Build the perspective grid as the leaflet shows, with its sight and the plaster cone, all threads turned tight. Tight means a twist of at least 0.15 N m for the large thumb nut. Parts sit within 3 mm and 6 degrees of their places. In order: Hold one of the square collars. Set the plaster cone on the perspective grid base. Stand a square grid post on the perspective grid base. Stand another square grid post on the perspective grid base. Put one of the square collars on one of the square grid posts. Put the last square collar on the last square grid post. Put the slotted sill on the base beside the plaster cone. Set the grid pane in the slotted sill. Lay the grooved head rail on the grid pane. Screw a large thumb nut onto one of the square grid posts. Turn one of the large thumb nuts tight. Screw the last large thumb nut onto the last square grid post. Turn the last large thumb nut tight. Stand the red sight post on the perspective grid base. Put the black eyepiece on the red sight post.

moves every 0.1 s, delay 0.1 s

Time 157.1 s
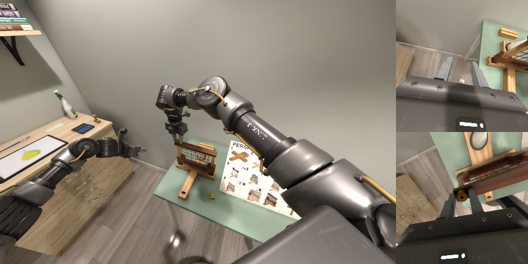C539 R473631387501600500592499461031e515545342 L422639381527570567593500463043e385593276 E477539

R500500500500443500500e502499501
R500499499500444500500e502500501
R500499500500443500500e500501500
R500500500499443500500e499500500
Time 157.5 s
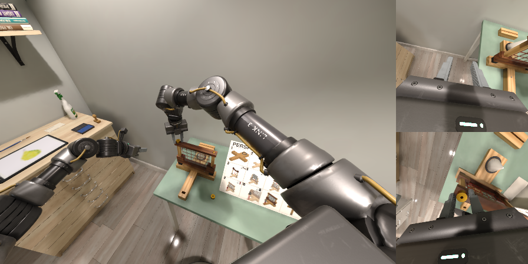C539 R473631387500600500592499540031e516545342 L422639381527570567593500463043e385593276 E477539

R500500500499443500500e498500499
R500499500500444500500e501498500
R500500500500443500500e500500500
R501500500500444500500e500501500
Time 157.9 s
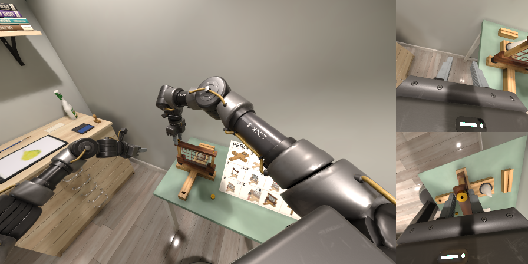C539 R473631387500600500534500594031e515544342 L422639381527570567593500463043e385593276 E477539

R500500499500443500500e500501500
R500500500500443500500
R500500500500443500500
R501499499499444500500
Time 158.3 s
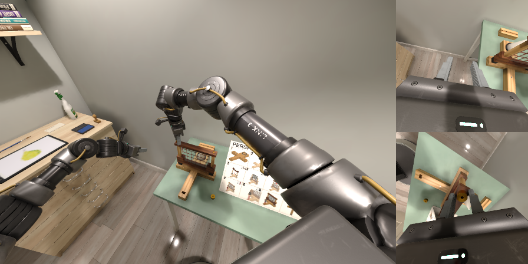C539 R473631387500600501454500589031e516544342 L422639381527570567593500463043e385593276 E477539

R500499499499443500500
R500500500500455500500
R500500500500477500500
hold
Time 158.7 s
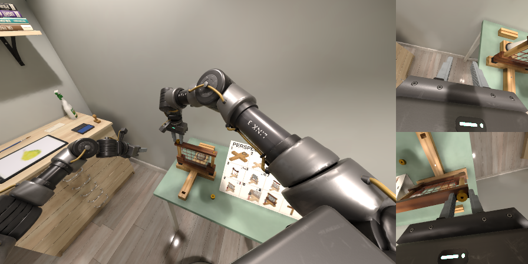C539 R473631387500600500406500533031e516539341 L422639381527570567593500463043e385593276 E477539

hold
R500500500500501500469
hold
hold
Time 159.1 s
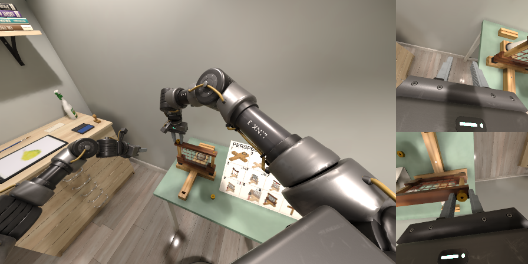C539 R473631387500600500404500528031e516539341 L422639381527570567593500463043e385593276 E477539

hold
R501499500500501500500
R501500500500508500500
R500500500500518500500
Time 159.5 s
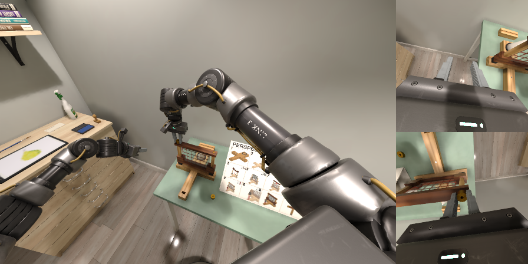C539 R473631386500600500404500529021e516539341 L422639381527570567593500463043e385593276 E477539

R500500500500534500500
R500500500501548500500
R500500500501554500500
R500500500500556500500
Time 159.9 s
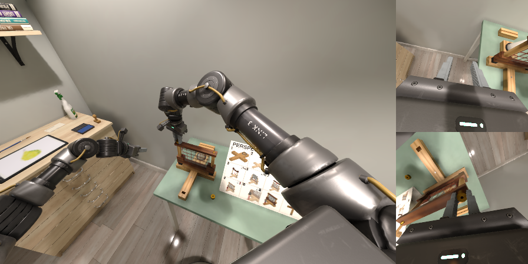C539 R473631387500600500426500567021e516541342 L422639381527570567593500463043e385593276 E477539

R500500500500556500500
R500500500501557500500
R500500500501556500500
R501500500501555500500
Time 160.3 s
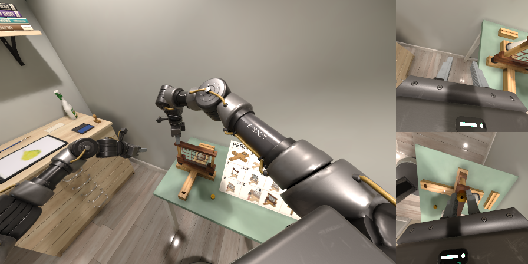C539 R473631386500600500499500600021e515546342 L422639381527570567593500463043e385593276 E477539

R501500500500557500500e499503499
R501500500500556500500
R500500500501556499500e498499499
R500500500501556499500e498497498
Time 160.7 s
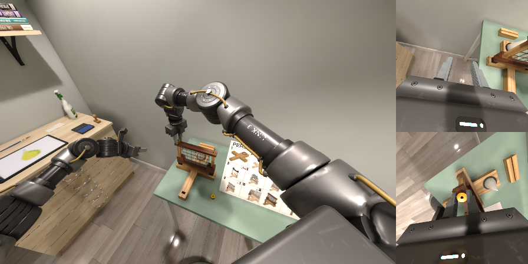C539 R473631387500600500571500570021e515549342 L422639381527570567593500463043e385593276 E477539

R500499500501557499500
R501499500500557499500e498501500
R501500500500556499500e498499500
R501500500501556499500e500498501
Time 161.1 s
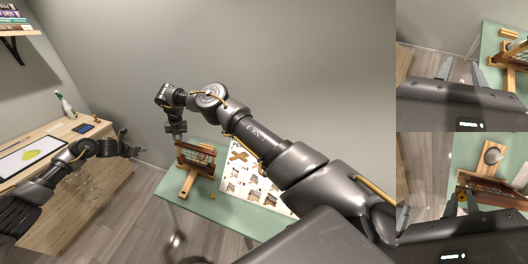C539 R473631387500600500600500497021e515549342 L422639381527570567593500463043e385593276 E477539

R501499499501557499500e499499499
R501499499500556499500e498500500
R501499500500556500500e499502499
R501499499500557500500e499501498
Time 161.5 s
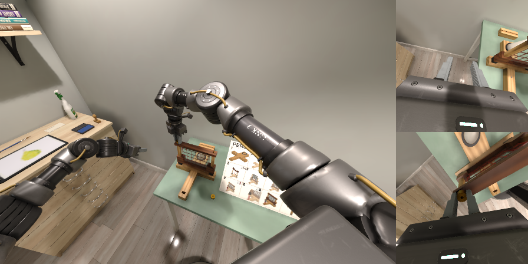C539 R473631387500600500567500426021e515549342 L422639381527570567593500463043e385593276 E477539

R500499499500556499500e498499500
R500499499500556499500e498498500
R500500499500556500500e501499500
R501499500500556500500
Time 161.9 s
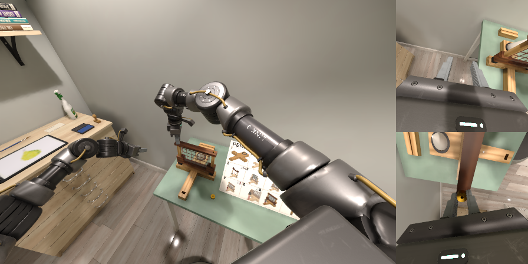C539 R473631387500600500492500400021e515548342 L422639381527570566593500463043e385593276 E477539

R501500500500557500500e499501499
R501500500500556500500e499500498
R500499499500556499500e498499500
R500499499501557499500
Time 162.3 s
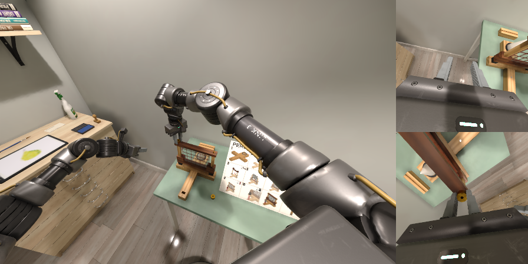C539 R473631387500600500423500437021e515549342 L422639381527570567593500463043e385593276 E477539

R500499499501557499500e497504500
R501499500500553500500
R501500500500534500500
hold
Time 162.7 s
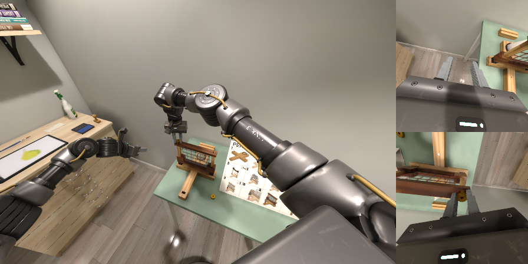C539 R473631387500600500401500511021e514551342 L422639381527570567593500463043e385593276 E477539

hold
hold
R501499500500500500510
hold
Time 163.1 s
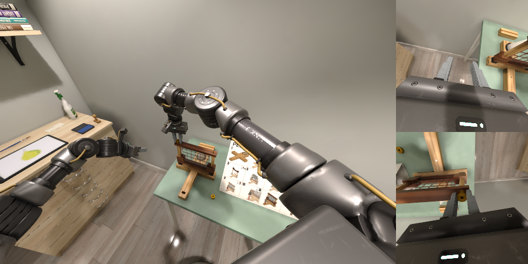C539 R473631387500600500403500523021e513552341 L422639381527570567593500463043e385593276 E477539

hold
R500499499
hold
hold
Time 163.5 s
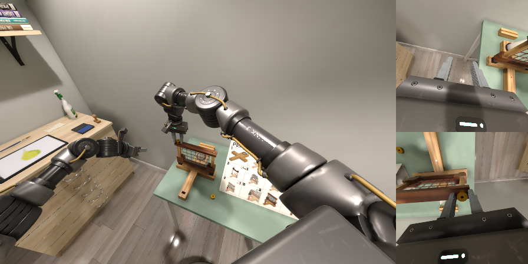C539 R473631387500600500403500523031e514551342 L422639381527570567593500463043e385593276 E477539

R500500500500495499500
R500500500500488499500
R500500500500474500500
R501500500500458500500
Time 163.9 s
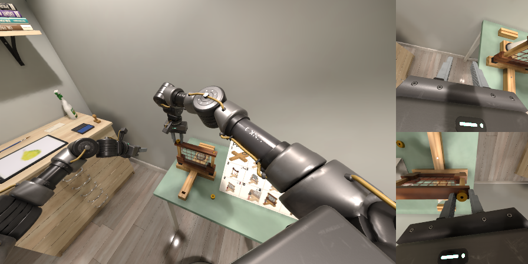C539 R473631387501600500401501511031e513551341 L422639381527570567593500463043e385593276 E477539

R501500500500447500500e507487503
R500499500500443500500
R500499499499442500500
R500500500499442500500e502492500
